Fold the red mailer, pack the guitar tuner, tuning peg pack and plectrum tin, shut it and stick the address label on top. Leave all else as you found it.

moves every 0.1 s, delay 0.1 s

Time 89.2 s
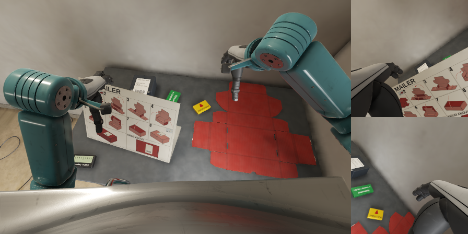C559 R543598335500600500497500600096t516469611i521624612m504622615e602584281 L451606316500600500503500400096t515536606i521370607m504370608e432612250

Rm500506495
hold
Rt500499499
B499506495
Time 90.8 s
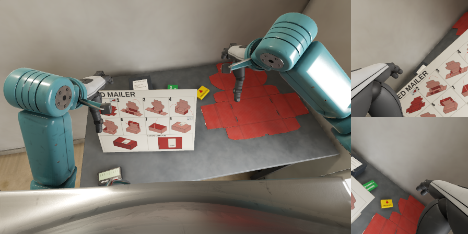C559 R543598335500600500497500600096t515464606i521630607m504631608e600584279 L452606316500600500503500400096t515536606i521370607m504370608e430612251

B495535469
B496525478
B497514488
hold
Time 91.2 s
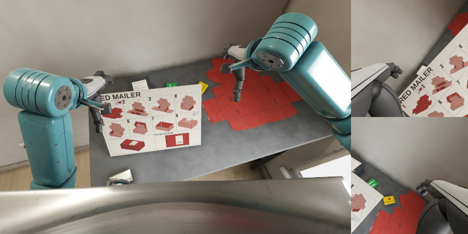C559 R543598335500600500497500600096t515464606i521630607m504631608e602584281 L452606316500600500503500400096t515536606i521370607m504370608e432612250

hold
hold
hold
hold
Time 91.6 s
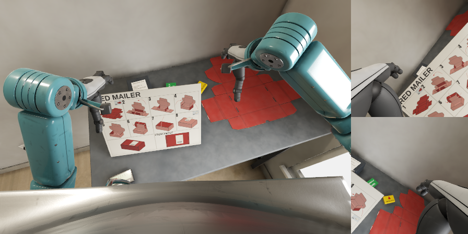C559 R543598334500600500497500600096t515464606i521630607m504631608e601584281 L451606316500600500503500400096t515536606i521370607m504370608e431612250

hold
hold
hold
Le491498502
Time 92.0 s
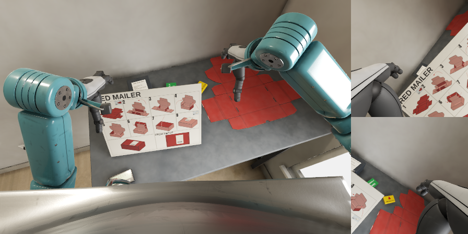C559 R543598335500600500497500600096t515464606i521630607m504631608e602584281 L451606316500600500503500400096t515536606i521370607m504370608e432612250

Le473494505
Le458488509
Le454483510
Le455480511
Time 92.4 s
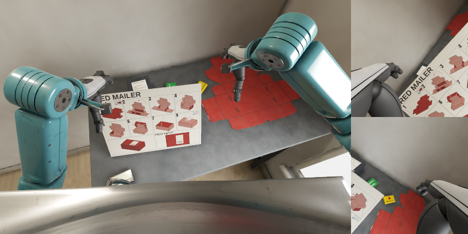C559 R543598335500600500497500600096t515464606i521630607m504631608e602584281 L451606316500600500503500400096t515536606i521370607m504370608e417607253

Le458476512
Le460474512
Le463471513
Le466469513
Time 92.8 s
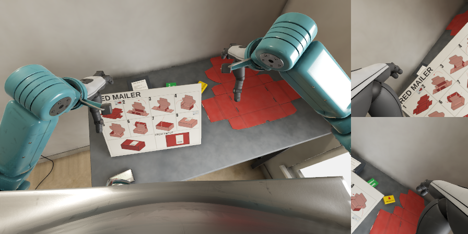C559 R543598335500600500497500600096t515464606i521630607m504631608e602584281 L451606316499600500503500400096t515536606i521370607m504370608e400597259

Le470467513
Le475468512
hold
Le494492502
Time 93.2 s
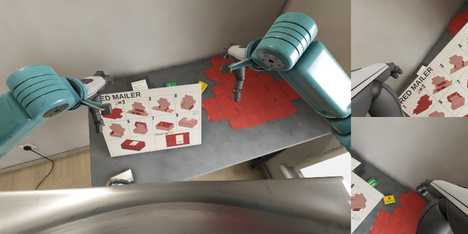C559 R543598335500600500497500600096t515464606i521630607m504631608e602584281 L451606316500600500503500400096t515536606i521370607m504370608e390585263

hold
hold
hold
R517504508499502500500t500504504i500496504m500496504 L498498518498507501500t500496505i500504504m500504504
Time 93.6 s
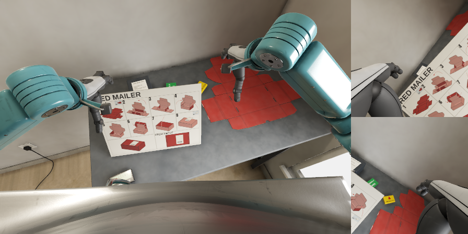C559 R543598335500600500497500600096t515464606i521630607m504631608e602584281 L451606316500600500503500400096t515536606i521370607m504370608e390584263

R534509516498505500500t500503502i500497502m500498501 L496495535496514502500t500497503i500503502m500502501
R542511520498506500500t500502502m500498502 L496493544495516503500t500499502i500502502m500502502
R541511519498506501500t500505505i500494505m500494505 L497494543495516503500t500495504i500506504m500506504
R541510519498506500500t500510508i500493506m500490509 L496494542495516503500t500490508i500508507m500510509
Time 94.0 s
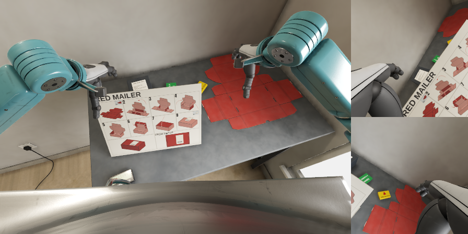C559 R558602341499600497504503600096t515467610i521626610m504627611e609581275 L450604332495600493482493402096t515533610i521374610m504373611e392579272

R540511518498506500500t500510508i500489509m500488509 L496494541495516502500t500492506i500502501m500501500
R541510519498505500500t500509505i500494504m500494504 L498496537496514502500t500493504i500506503m500502500
R541511519498505500500t500505503i500493505m500494504 L502499532496512502500t500502499i500504503m500503503
R541511519499506500500t500504502i500494504m500495503 L505501526496509502500t500498501i500510507m500510508
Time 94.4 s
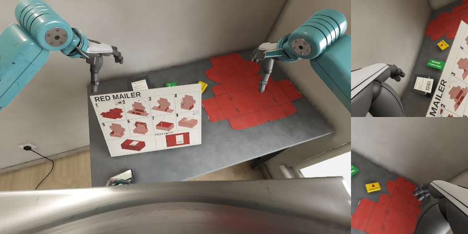C559 R574606348499600494511506599096t515478618i521617618m504617619e615578272 L449602346491599488464485408096t515524616i521380614m504377613e398575282

R540511518499506500500t500504502i500492505m500493505 L507502521496507502500t500494504i500509507m500510508
R541510518498506500500t500505503i500493504m500494503 L510503516497505502500t500491505i500511507m500513507
R541510519498506500500t500507504i500493503m500493503 L512505512497503502500t500492504i500511506m500512505
R541510520498506500500t500507504i500494503m500494502 L515506509497502501500t500494503i500507503m500511503
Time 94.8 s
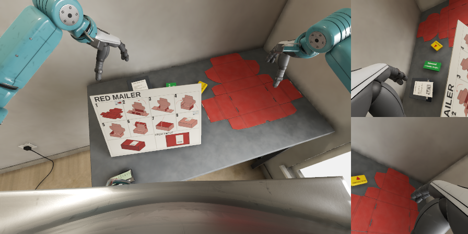C559 R591610356498600491520510598096t515483621i521609623m504610624e616576272 L452603355487598483456479413096t515519620i521390623m504390623e406572289

R538510518499505500500i500495502m500495501 L516507507497500501500t500494503i500507502m500505501
R523506511499503500500t500505501m500496500 L516508505497499501500t500493503i500507501m500505500
R508502503t500505501i500498501m500496500 L516509503496497501500t500489502i500506500m500507500
Rt500504501m500499500 L516509501496495502500t500489502i500505500m500505500
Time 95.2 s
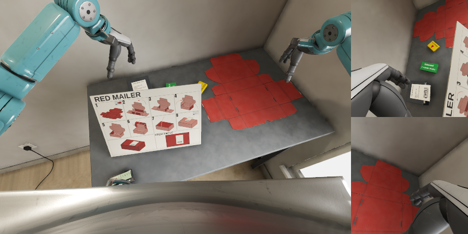C559 R603614362496599488526512596096t515490623i521604625m504603625e615575274 L459606357485596478456474414096t515511623i521401626m504399625e413572293

Rt500507502i500496501m500499500 L516509500496492502500t500491501i500506500m500507500
Rt500500501i501500500m500499500 L515511499495489503500t500490500m500505500
Rt500503501i500498500m500497500 L514511499494486503500t500493500i500507500m500507500
Rt500498500i500501500m500499501 L514512498494485504500t500490500i500509500m500506500
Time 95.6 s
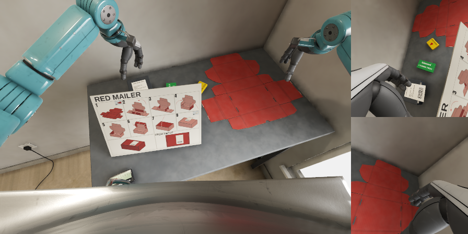C559 R603614362497599489526512596092t515494625i521601626m504602625e616575274 L466611357485594469469466411076t515498625i521408626m504407625e421572296

R500500500 L513512497495484504500t500495500i500506500m500507500
Rm500501500 L513512497495483504500t500491500i500504500m500510500
Ri500499500 L513512497494483504500t500495500i500506500m500507500
L513512497494483505500t500491500i500510500m500510500
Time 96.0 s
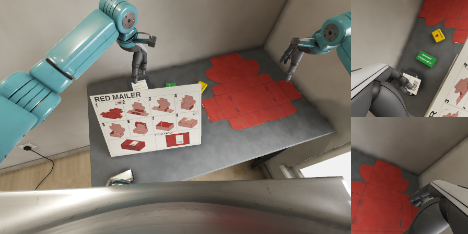C559 R603614362497599489526512596093t515493625i521602626m504601626e616575274 L471616355489590458493457410059t515490625i521415626m504417625e431573298

Rt500499500 L512511497495484504500t500497500i500504500m500505500
L507507497497489503500t500497500i500505500m500505500
Lt500497500
Lt500496500i500504500
